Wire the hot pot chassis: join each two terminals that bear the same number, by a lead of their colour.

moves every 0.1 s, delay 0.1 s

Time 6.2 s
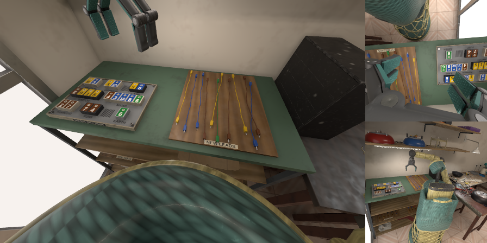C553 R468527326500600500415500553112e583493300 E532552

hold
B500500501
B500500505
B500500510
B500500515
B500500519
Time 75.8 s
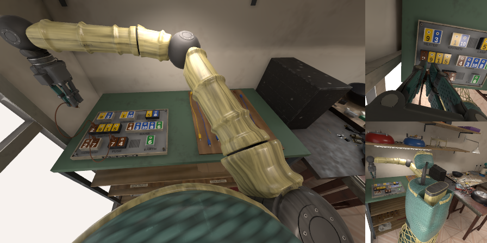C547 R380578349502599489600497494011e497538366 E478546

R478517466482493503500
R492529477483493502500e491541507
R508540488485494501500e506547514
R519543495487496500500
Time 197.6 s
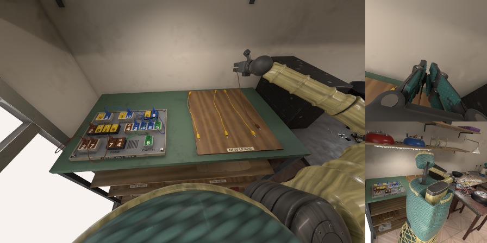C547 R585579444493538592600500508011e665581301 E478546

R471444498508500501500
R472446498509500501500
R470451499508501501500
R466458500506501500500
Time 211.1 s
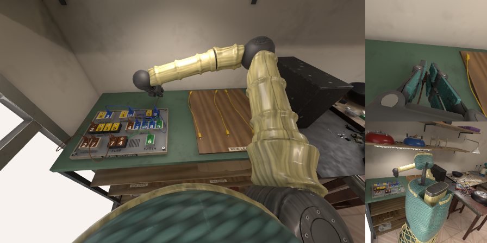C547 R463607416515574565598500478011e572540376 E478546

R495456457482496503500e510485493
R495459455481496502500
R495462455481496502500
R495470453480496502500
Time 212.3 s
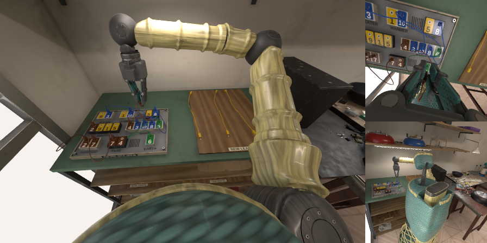C547 R455578353502598480600498500011e572537375 E478546

R470530476481497500500e470532513
R463539488484497499500e462535513
R461542495487497500500e461536511
R463538498490499500500e466533508
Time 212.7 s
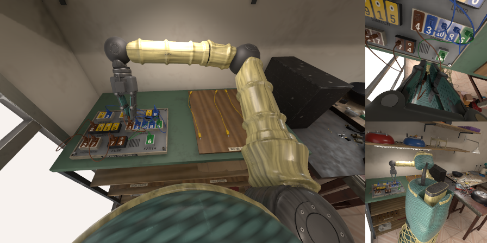C547 R443589342504589454600499506011e559550380 E478546

R468531498493500500500
R475523498496500500500
R483515499
R491508499499500501500
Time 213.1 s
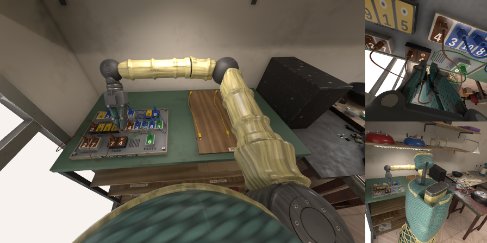C547 R429603341505582443600499507011e545561382 E478546

R497503500
hold
hold
hold
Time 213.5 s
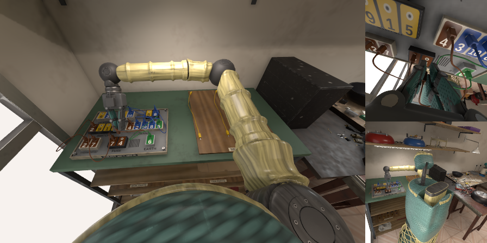C547 R426605341504582442600500507011e543563382 E478546

hold
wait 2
R499508500
R498517501500501499500
R498518501
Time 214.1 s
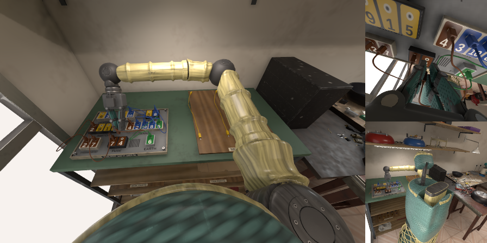C547 R426607341504582443600500507011e543563383 E478546

R499514500
R500510499501500501500
R500508500
R500505500e499505500
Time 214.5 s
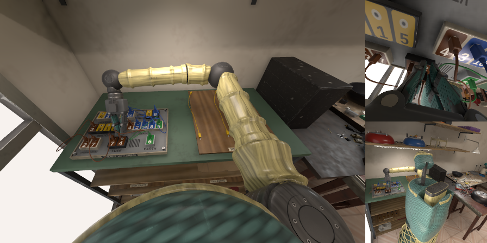C547 R426613341504582443600500507011e543566383 E478546

Re499504500
hold
hold
R500504500
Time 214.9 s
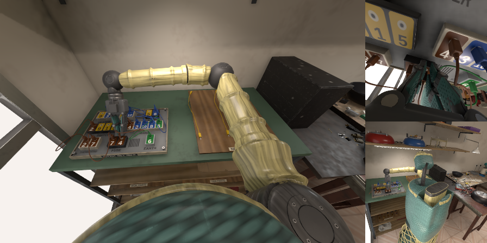C547 R426614341504582443600500507011e543566383 E478546

R500508500501500500500
R500511500
R500512499502500499500
R500510499
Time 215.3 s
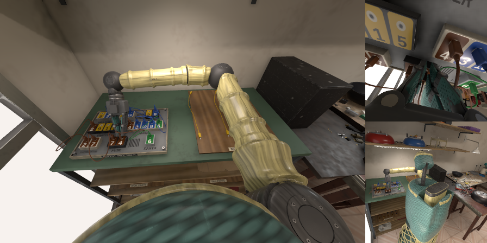C547 R426615342504582442600500507011e543567383 E478546

hold
R500504500
R500500500501500500500
R500500500500500500500
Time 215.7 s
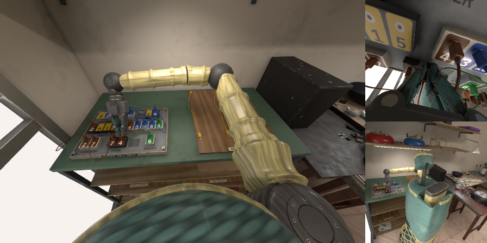C547 R426615342504582443600500507011e543567383 E478546

hold
hold
R500499500500500500511
hold
hold
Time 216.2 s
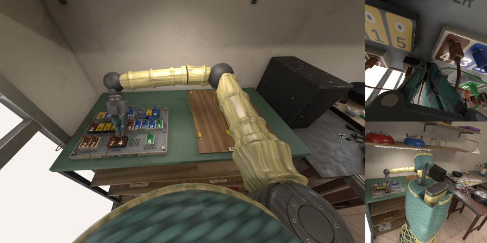C547 R426615341504582443600500507011e543567383 E478546

hold
R499495502
R499487506
R499472510504500500504e500485499
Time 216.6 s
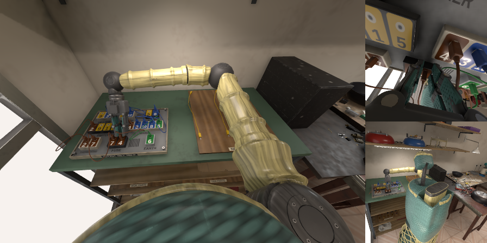C547 R426614342504582442600500507022e543566383 E478546

R499454514509500500500
R500443516515500501500
R504441517521500501500e504444489
R513451522523501500500e513449488
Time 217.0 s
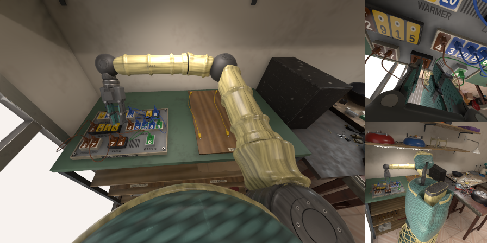C547 R426597348503589454600500507026e543553381 E478546

R526467531523502499500e525460489
R536481539521502499500e535472491
R542491543520503499500e541481492
R544495545520503499500e544486491
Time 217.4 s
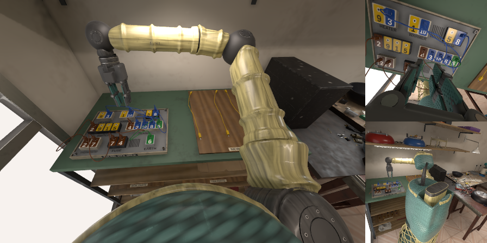C547 R436581361503599486600498504026e554535376 E478546

R544496545520503499500e543491491
R544496545520503499500
R545497545520503499500
R545497544520503500500e543500489
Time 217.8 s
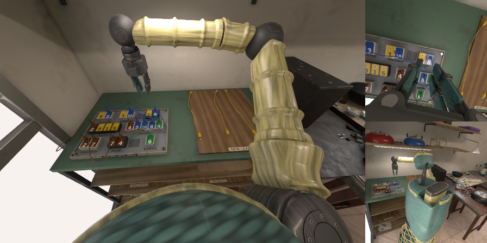C547 R455579381504599516600497498026e573530372 E478546

R545497544520503500500e543504489
R544500544519503500500e541506488
R543504543519503500500e540510488
R543510543518503499500e537515490
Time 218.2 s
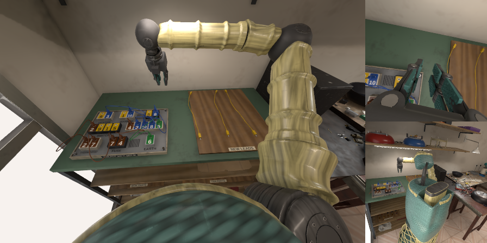C547 R475577400505590544600499492026e592531367 E478546

R542518542515502498500
R540525541514502498500
R540528540513502498500
R539529539513502498500
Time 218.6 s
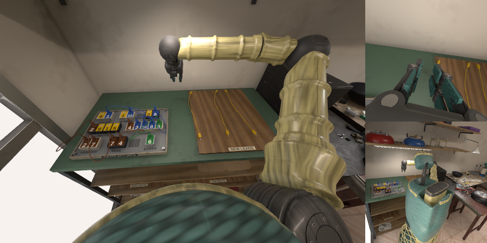C547 R494584419508577564599499488026e607538362 E478546

R537531538513502498500
R531536531514502498500e519527496
R522542521514502498500
R513541511513502498500
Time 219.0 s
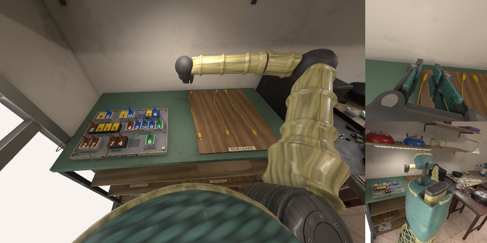C547 R511599436513560579599500484026e618551359 E478546

R504533502510501498500
R500522498506501499500
R499510498
hold
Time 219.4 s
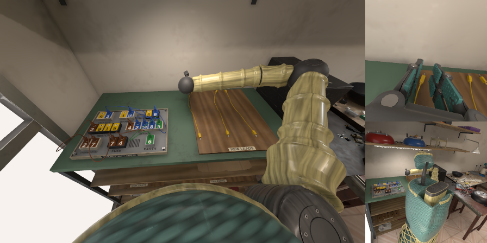C547 R514611438516550585598500482026e618555361 E478546

hold
hold
R499505502500504500496
R499510504500509500500
R499515506499511500500
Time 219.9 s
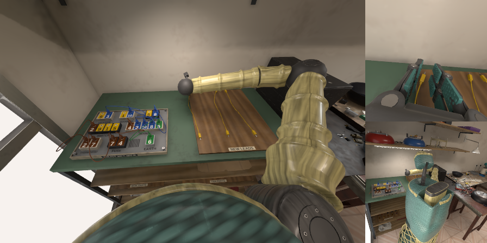C547 R513613439520550585597500477022e614556363 E478546

R501516507500510500500
R503514507500506500500
R502512505500502500500
R502508503
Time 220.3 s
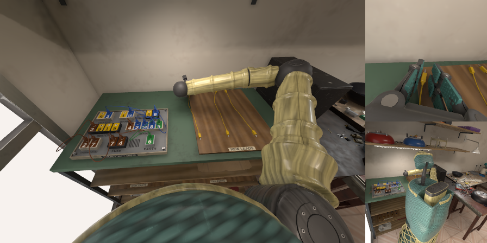C547 R514619441529550581594500466022e609558366 E478546

R501505502
R501502501
hold
hold
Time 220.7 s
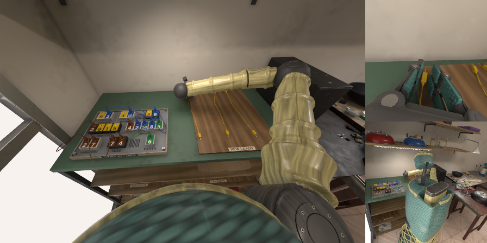C547 R515622443530550581594500466022e609559367 E478546

R500501500500500500478
hold
hold
hold
